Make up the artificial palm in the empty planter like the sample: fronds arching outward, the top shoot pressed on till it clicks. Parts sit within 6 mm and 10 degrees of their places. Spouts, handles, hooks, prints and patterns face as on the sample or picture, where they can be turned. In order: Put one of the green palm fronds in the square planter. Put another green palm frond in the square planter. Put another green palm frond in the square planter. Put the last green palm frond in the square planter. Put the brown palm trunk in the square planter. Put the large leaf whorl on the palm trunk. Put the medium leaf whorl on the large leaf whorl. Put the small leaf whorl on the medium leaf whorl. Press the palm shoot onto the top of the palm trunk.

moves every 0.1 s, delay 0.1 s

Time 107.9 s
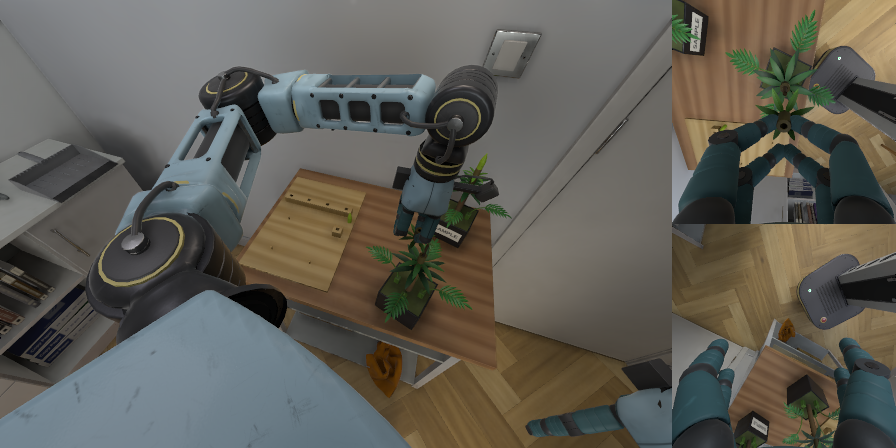C550 R575597252500600500402500481112t519434631i519566631m481566631r481434631e609547183 L533589322496600503476501403007t518512630i519488630m481496631r481505631e466547347 E549550

L513508494i500530481
L506509496
L502507498
L500504499501500499500
hold
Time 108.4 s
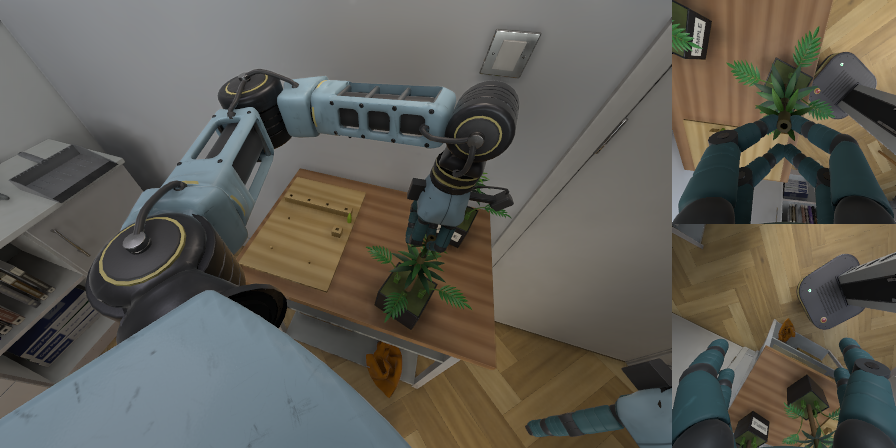C550 R575597252500600500402500481112t519434631i519566631m481566631r481434631e609547183 L537592320495600504480503402007t518512630i519488630m481496631r481505631e470548347 E549550

hold
L499500499
hold
L499501500
L498507500
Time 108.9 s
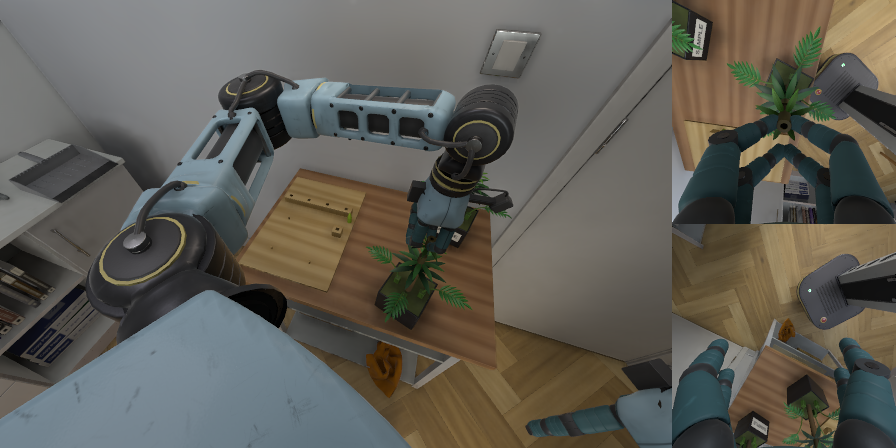C550 R575597252500600500402500481112t519434631i519566631m481566631r481434631e609547183 L537592320496600505480504402007t518512630i519488630m481496631r481505631e470548347 E549550

L498514500
L497518500
L498519500
L498516499
L499513499
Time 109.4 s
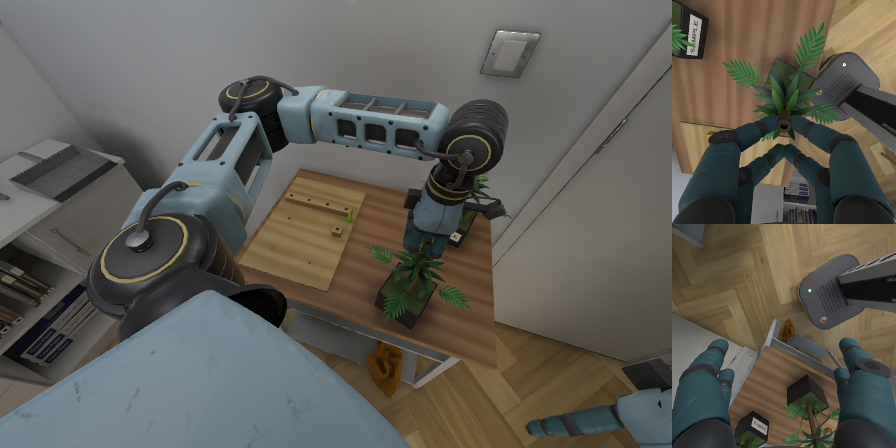C550 R575597252500600500402500481112t519434631i519566631m481566631r481434631e609547183 L537598320496600504480503402007t518512630i519488630m481496631r481505631e469550347 E549550

L499508499
hold
hold
hold
hold
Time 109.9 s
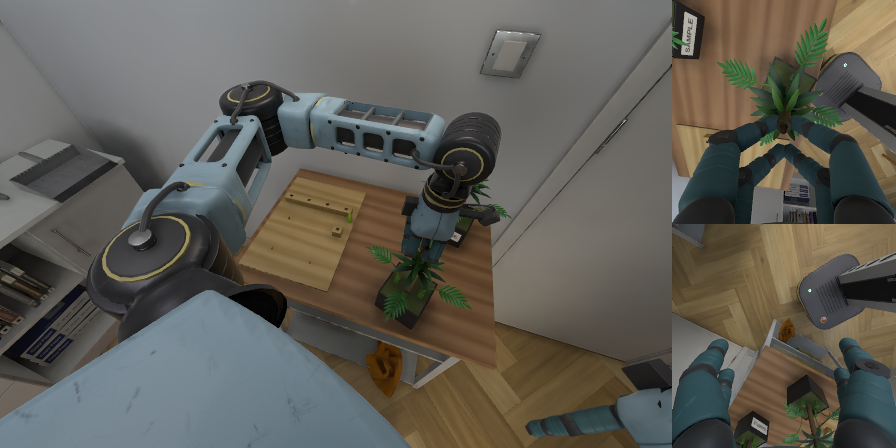C550 R575597252500600500402500481112t519434631i519566631m481566631r481434631e609547183 L537600320496600504480504402007t518512630i519489630m481496631r481506631e469551347 E549550

L499501500t500491496i500516492m500516491r500484491
L499500500t500499500i500499500m500501500r500501500
Lt500502500i500498500m500498500r500502500
L498498499t500504500i500496500m500496500r500504500
L497492500t500512501i500490500m500484500r500514500
L494484500t500517501i500485500m500482500r500516500
L483475503t500511501i500490501r500514500
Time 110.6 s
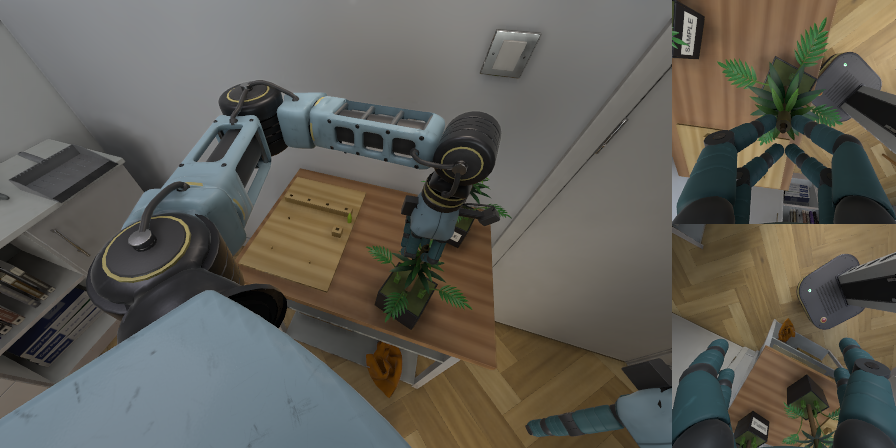C550 R575597252500600500402500481112t519434631i519566631m481566631r481434631e609547183 L537599320496600504480504402022t518519631i519481631m481487632r481514631e468550347 E549550

L471472508500498500500t500501500i500498500m500493499r500506499
L466484523500488500500
L468502539499477501500i500503500
L472520551499467501500
L475531556499463501500
